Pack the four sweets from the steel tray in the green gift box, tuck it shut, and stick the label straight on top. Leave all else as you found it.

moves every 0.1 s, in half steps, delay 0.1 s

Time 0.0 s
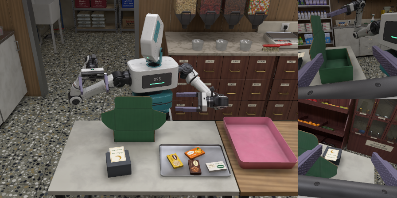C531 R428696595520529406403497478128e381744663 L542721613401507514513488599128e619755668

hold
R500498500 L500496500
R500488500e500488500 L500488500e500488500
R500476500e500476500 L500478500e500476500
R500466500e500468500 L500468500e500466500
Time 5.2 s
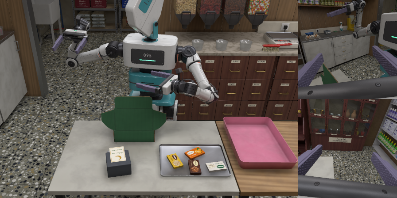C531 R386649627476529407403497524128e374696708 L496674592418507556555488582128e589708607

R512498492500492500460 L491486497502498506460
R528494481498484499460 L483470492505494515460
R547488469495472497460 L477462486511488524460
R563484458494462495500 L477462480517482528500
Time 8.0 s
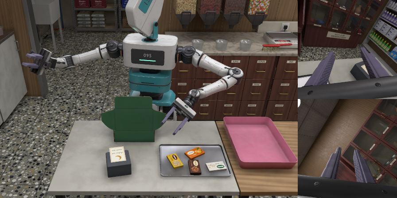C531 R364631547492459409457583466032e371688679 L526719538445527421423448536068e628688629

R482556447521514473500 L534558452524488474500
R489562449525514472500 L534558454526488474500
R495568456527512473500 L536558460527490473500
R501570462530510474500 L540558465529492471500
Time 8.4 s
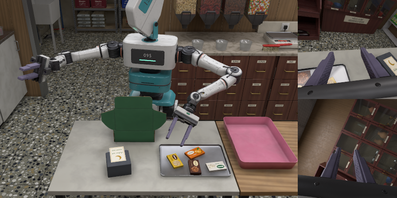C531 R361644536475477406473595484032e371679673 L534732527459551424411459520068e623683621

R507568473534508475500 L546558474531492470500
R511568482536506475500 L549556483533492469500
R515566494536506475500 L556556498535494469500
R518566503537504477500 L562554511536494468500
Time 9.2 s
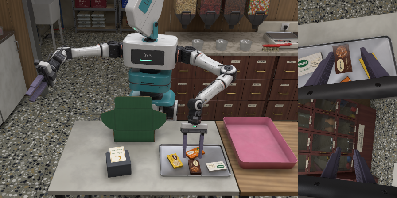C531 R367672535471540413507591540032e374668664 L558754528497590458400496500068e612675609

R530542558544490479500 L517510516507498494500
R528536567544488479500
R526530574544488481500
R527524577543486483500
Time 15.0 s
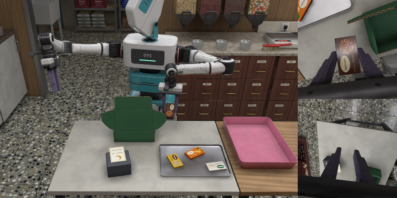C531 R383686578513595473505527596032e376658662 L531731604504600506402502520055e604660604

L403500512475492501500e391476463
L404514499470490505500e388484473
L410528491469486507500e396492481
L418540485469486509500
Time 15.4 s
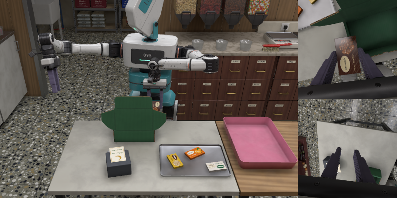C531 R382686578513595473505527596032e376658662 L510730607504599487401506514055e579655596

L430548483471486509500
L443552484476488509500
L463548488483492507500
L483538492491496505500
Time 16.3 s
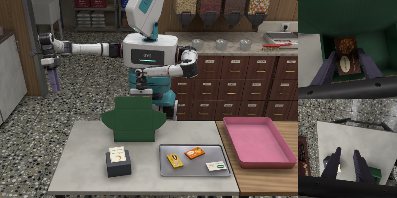C531 R382686578513595473505527596032e376658662 L492745603500593463400500501055e554661594

L502514499
L503530497
L505550494
L504566493
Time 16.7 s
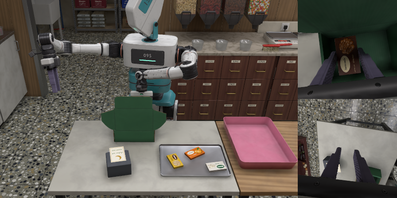C531 R382686578513595473505527596032e376658662 L492750603500593463400500501055e554663594

L503574491
L503574489
L503558491
L503540495498500501512
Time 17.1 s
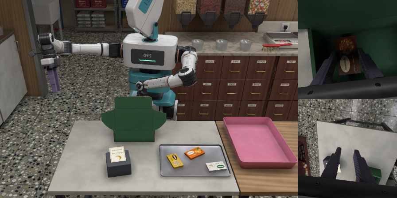C531 R382686578513595473505527596032e376658662 L493766600500593463400501501055e553672593

L501526498
L500516500
hold
L500500500
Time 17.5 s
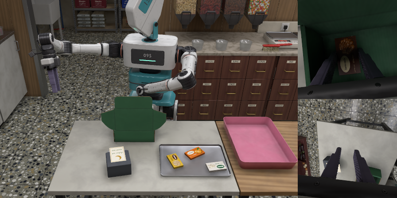C531 R382686578513595473505527596032e376658662 L493772600500592462400500501061e553676594

hold
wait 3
L501492502
L499482502
L497468505
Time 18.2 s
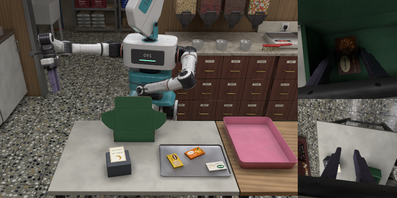C531 R382686578513595473505527596032e376658662 L493771600500592462400500501067e553676594

L498454509e501464498
L497430511
L498410513
L507398510504498499500
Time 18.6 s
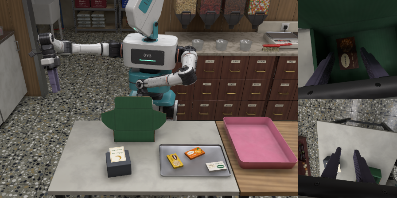C531 R383686578513595473505527596032e376658662 L493760602500592462400500501067e553669593

L522394504508496500500
L543400496512496499500
L563410488515496500500
L575420480516498499500
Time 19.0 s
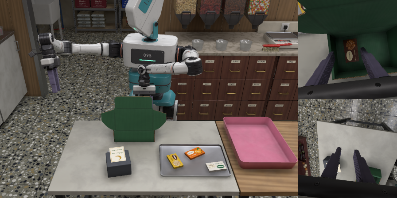C531 R382686578513595473505527596032e376658663 L497737603501594467400500499067e563656594

L580428474517498501500
L585434469515498502500
L587442464513498502500
L589458455509498503500e604502548
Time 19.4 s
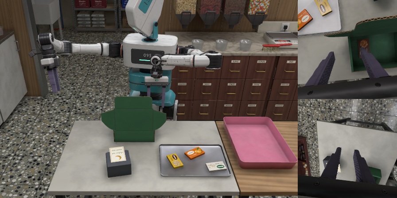C531 R382686578513595473505527596032e376658663 L515720597499598478400499497067e589651599

L590472444505498503500
L581498430501496502500
L569522417494492502500
L549548410490488501500
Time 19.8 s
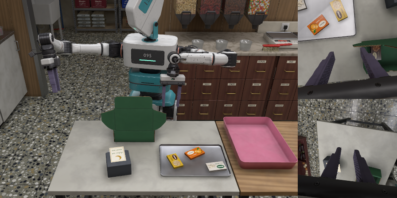C531 R383686578513595473505527596032e376658662 L534714585496598483400496495067e610654610

L527564409485486498500
L507576412484484494500e479520479
L493582414482482495500
L484584419481482493500
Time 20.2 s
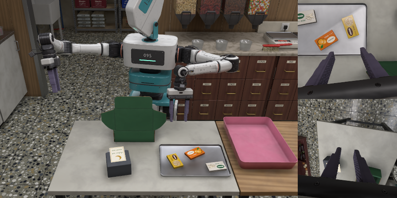C531 R383686578513595473505527596032e376658662 L542728566500597474401496486067e612661610

L478586425483482492500
L476584434485482492500
L477578444488486493500
L482560461491490497500
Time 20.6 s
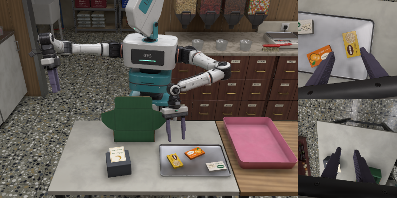C531 R382686578513595473505527596032e376658662 L539746549510593465404499472067e600668601

L489544478493494498500
L493522492
L495506497
hold
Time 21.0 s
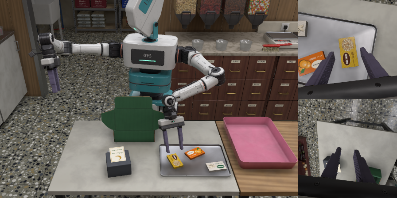C531 R382686578513595473505527596032e376658662 L537756543514591461406500467067e593673598

L498500501
L498504501
L501514498
L503526495
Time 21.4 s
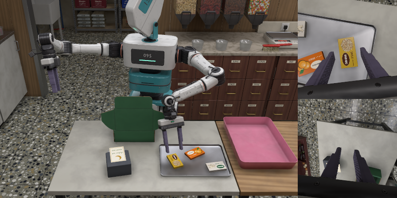C531 R382686578513595473505527596032e376658662 L536756543514591461405500467067e593674598

L504544493
L505554490500500500497e491520498
L505548490
L502536491
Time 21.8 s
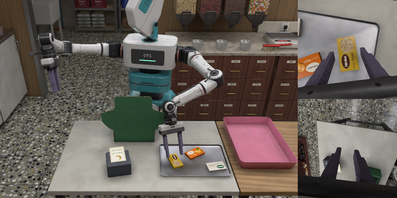C531 R382686578513595473505527596032e376658662 L537765541514591461405500467067e591677598

L501526496
L501514498500500500497
L500506500
L500502500500500500497
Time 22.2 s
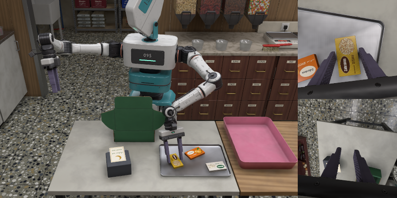C531 R382686578513595473505527596032e376658662 L537771540514591461406500467061e590680598

hold
L500500500500500500497
hold
L500498500500500500497
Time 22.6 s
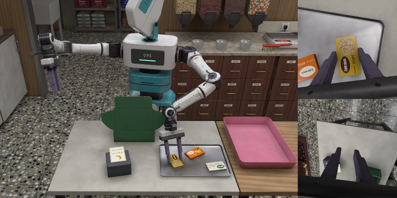C531 R382686578513595473505527596032e376658662 L537772540514591461405500467055e590681598

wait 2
L500498500
L500488500
L500472500
L500454500
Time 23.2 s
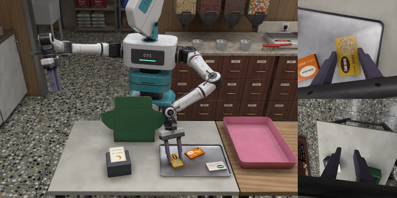C531 R382686578513595473505527596032e376658662 L537770540514591461406500467054e590680598

L500444500
L500452500
L500466500
L500484500
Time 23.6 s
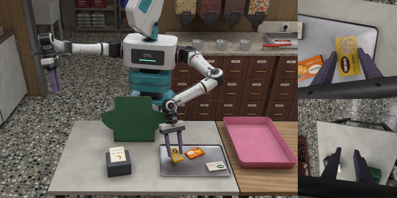C531 R382686578513595473505527596032e376658662 L537760540514591461405500467054e592675598

L500494500
hold
hold
L489490512502502501500
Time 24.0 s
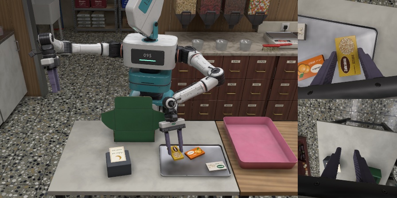C531 R382686578513595473505527596032e376658662 L538758540514591461406500467054e593674598

L478474525505502503500
Re500498500 L477444534508502506500e507468502
L483420542512502507500e517454508
L490404551517502508500
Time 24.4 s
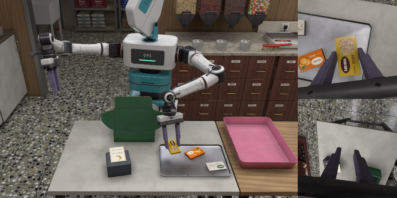C531 R382686578513595473505527596032e376658663 L533749546510593465405499469054e593671598

L496398557519500509500
L498396565519496507500
L499400573518494505500
L495410583516494504500
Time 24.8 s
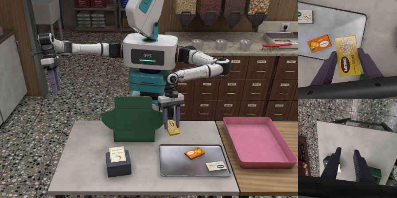C531 R383686578513595473505527596032e376658663 L532726559505597477405497467054e599661601

L489420591515494502500e508458512
L482434599513496500500e496458507
L471448607508496500500e484466501
L458470606505498496500e464468492
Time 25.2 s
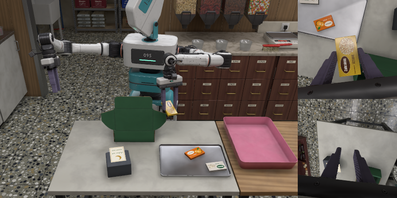C531 R383686578513595473505527596032e376658663 L529710580504599486407499464054e600652604

L445492602500502494500e440470482
L431512589496506493500e418472476
L420530576492508494500
L413544557490512495500
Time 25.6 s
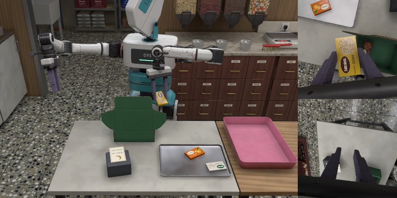C531 R382686578513595473505527596032e376658663 L516710601508598484406502467054e588645601

L408554542489516497500
L405562524487518498500
L403566510485520498500e385518499
L403568495485522500500e397524505
